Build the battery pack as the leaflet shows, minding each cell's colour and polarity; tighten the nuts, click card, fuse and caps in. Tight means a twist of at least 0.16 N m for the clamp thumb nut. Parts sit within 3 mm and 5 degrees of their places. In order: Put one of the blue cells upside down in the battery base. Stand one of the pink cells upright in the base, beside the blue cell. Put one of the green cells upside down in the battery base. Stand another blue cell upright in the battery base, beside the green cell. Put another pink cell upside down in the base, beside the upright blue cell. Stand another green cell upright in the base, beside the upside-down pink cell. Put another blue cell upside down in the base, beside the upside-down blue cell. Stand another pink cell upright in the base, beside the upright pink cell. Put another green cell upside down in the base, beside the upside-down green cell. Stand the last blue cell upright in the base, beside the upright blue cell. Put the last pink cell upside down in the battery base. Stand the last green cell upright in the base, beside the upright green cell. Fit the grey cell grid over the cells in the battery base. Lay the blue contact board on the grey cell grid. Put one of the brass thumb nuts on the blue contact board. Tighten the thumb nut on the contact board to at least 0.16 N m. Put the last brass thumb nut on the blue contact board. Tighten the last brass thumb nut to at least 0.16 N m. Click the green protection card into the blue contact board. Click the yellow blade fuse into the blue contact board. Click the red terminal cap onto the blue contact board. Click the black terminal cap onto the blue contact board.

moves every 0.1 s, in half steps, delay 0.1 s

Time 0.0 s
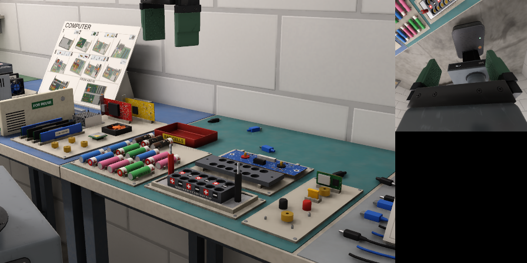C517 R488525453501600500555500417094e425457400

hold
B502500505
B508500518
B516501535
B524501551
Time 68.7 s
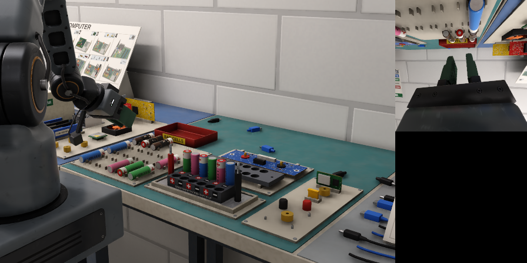C517 R454584547556561557424509565022e428483473

R489540502
R498514500502500502500
hold
hold
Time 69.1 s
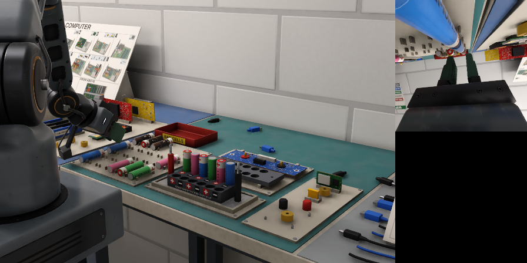C517 R449592548551562560424500564022e427488477

hold
hold
R500514498
R500528500500498500500
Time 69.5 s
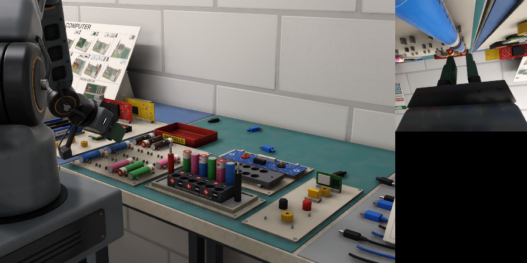C517 R449593548551562560424500565022e427488477

R502528500
R502520500
R500510500
R498504500500500500478
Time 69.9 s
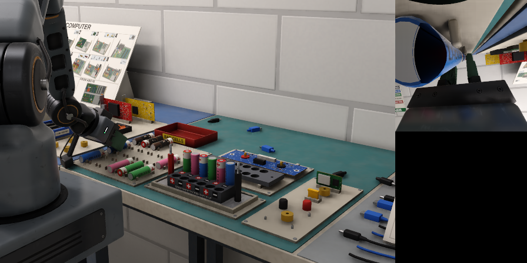C517 R450598548550562560423500564022e427491480

hold
R502500498
hold
hold
hold
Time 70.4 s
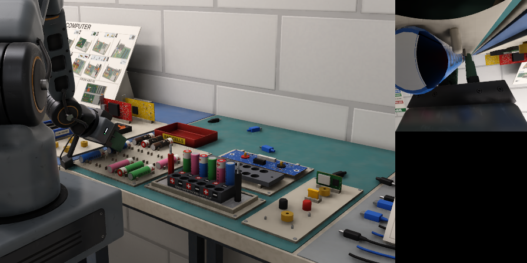C517 R449598548550562561423500564017e427492480

hold
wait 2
R505468497498500498500
R513436494495498493500
R540428480481490481500
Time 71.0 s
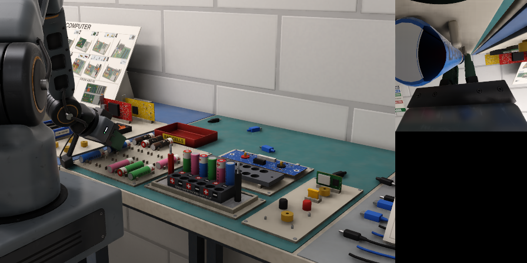C517 R450596547551562560423501564016e427490479

R570438465463484468500
R591452450450478460500
R597464438442474456500
R594470432438472460500
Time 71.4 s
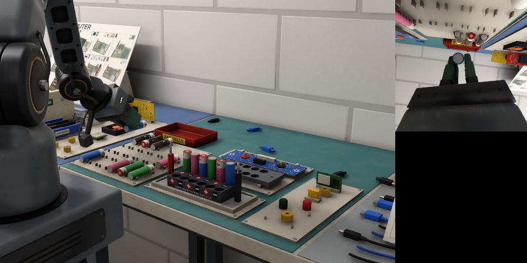C517 R464582540558564551420532551016e433479470

R589472427435472465500
R584474420432470469500
R578476415429468475500
R571478412428466481500
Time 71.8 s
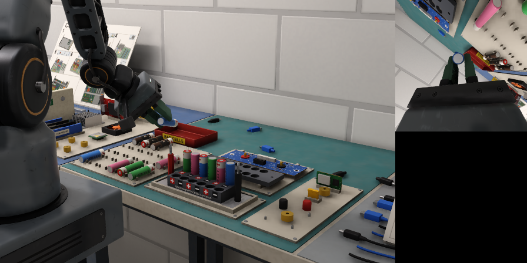C517 R483576524567567532427568508016e441472461

R565480409430466485500
R557480406429464491500
R550480405428464497500
R542482403431462501500
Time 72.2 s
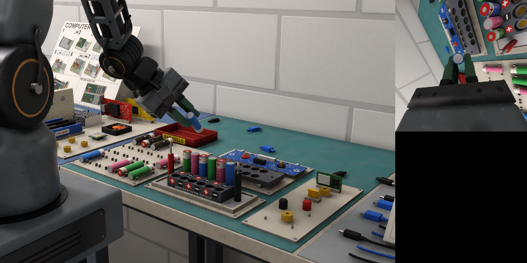C517 R498571504569572513441565453016e446467452

R536486402432460507500
R527492403433458512500
R521506406437458514500
R512542427451466515500
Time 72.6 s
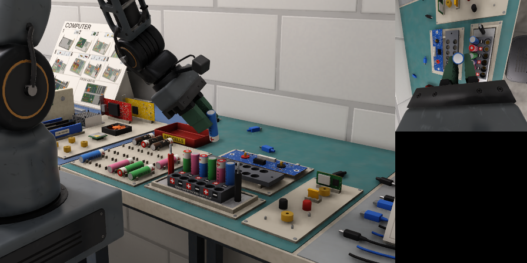C517 R505568482564576495460527412016e448463441

R506576452468478511500
R502580476483488505500
R501562492
R500534498
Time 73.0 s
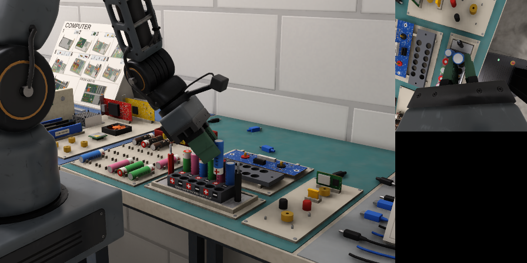C517 R507581471560579485476500403016e455467447

hold
hold
hold
R502502500
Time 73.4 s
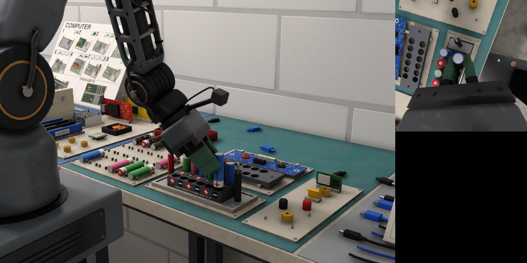C517 R507586470560579486477500403016e457469450

R502504500
R502504500
R502504500
R500506500
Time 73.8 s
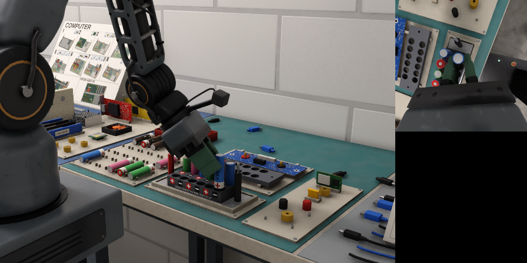C517 R508586470560579486477500403016e458470451

R500510500
R500508500
hold
hold
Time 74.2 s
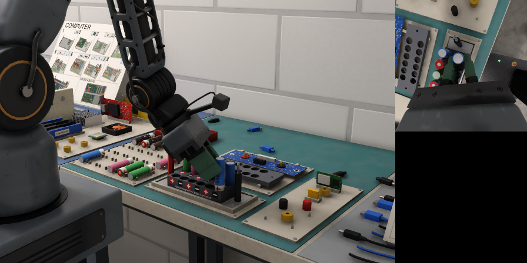C517 R508588471560579486477500403016e459471452

R500512500
R500524500500500500510
R500522500500500500506
R500510500
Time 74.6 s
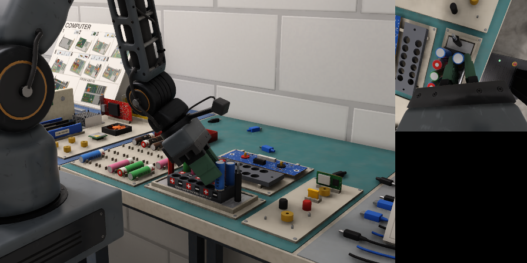C517 R508591470560579486477500403016e460473454

hold
hold
R500500500
hold
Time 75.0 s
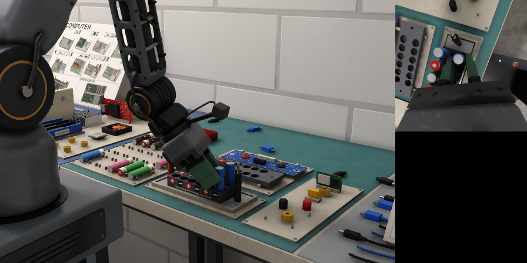C517 R508592470560579486477500403022e461474455

hold
hold
R500472500
R502444502
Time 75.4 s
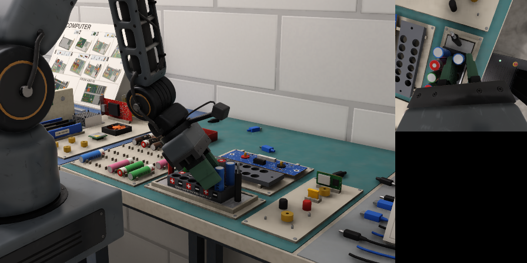C517 R508592470560579486477500403022e461474455

R502426511502498500500
R504422529508494503500
R505436568517484505500
R506458602528474504500
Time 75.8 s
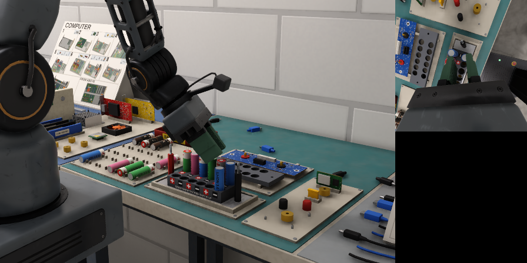C517 R508577474559580489479503402022e453465444

R501482622533468507500
R490498628534464514500
R478506628532462517500
R466508628531462519500
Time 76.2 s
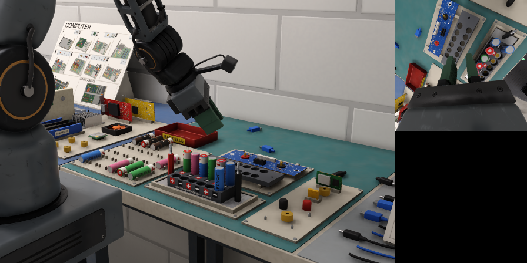C517 R508572498553582521500524403022e452465444

R450510622528460525500
R438512612524456528500
R433512591515458531500
R432514570507462532500
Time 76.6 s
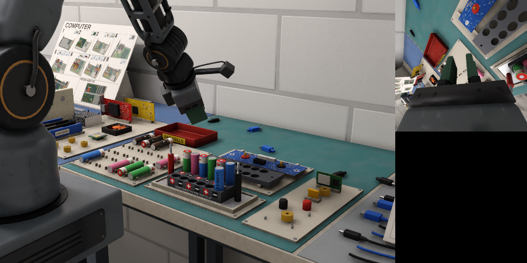C517 R498574525528582550522545414022e455470452

R424516559503460533500
R404520554498452540500
R389526539489444547500
R387528512474442549500
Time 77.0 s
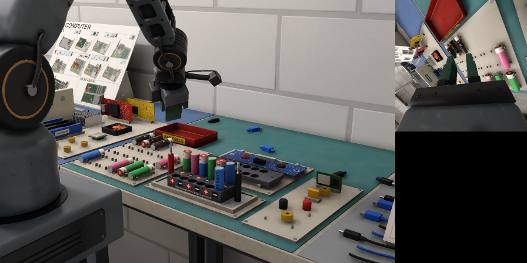C517 R481577539490582556536555425022e457475460

R397528484461442544500
R418526457450446537500
R441524438441450529500
R465516426434454520500
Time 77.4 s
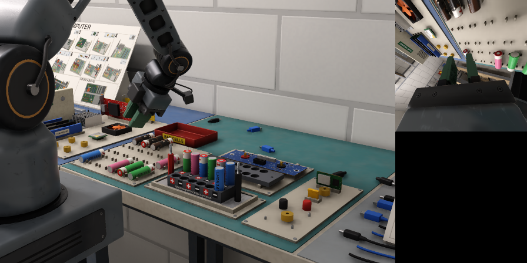C517 R459582537446582519550549429022e458486470

R484510423429456511500
R504508424425460500500
R515516433432468493500
R515538456453480492500
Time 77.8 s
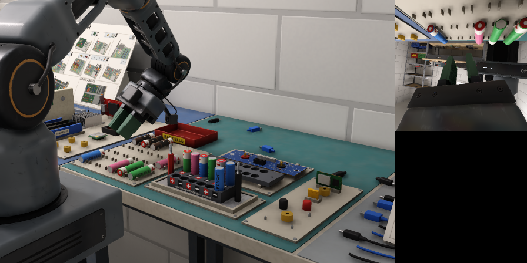C517 R454584522442571460570518431022e458498479

R510550477474490496500
R504534490
R500512498498498498500
hold
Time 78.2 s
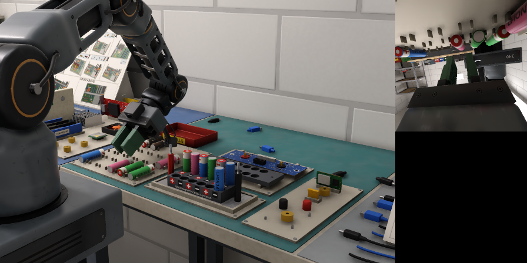C517 R456592516449561440576500435022e458509484

hold
R502514498
R501528496
R501530496
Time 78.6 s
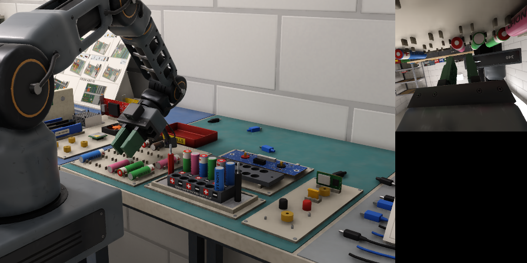C517 R456593516450562440577500436022e458510484

R500522498
R500512498
R500504500500500500478
hold
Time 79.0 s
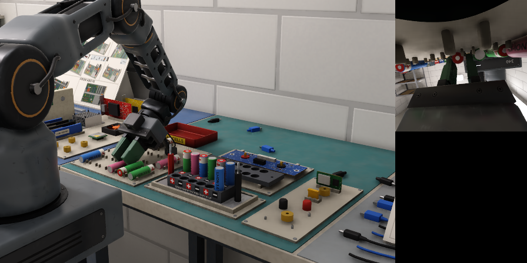C517 R456598515450562440577500436022e458513485

hold
hold
R500500500
hold
